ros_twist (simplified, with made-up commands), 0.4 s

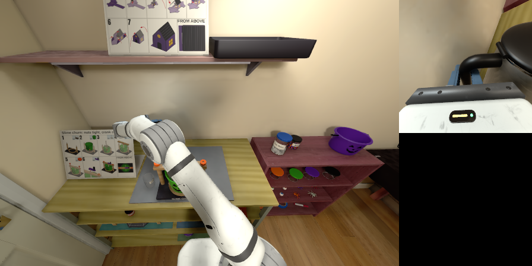R 689 351 283, 72 -61 -34, -66 -43 -62, 23. Base. Camera 12 147 728, 79 -4 -61, -4 -100 0

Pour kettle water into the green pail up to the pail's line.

twist: {linear: {x: 0.045, y: -0.040, z: -0.035}, angular: {x: -0.25, y: 0.37, z: -0.08}}
gripper: {position: 0.010}
cmd_vel: {linear: {x: 0.000, y: 0.000}, angular: {z: 0.000}}
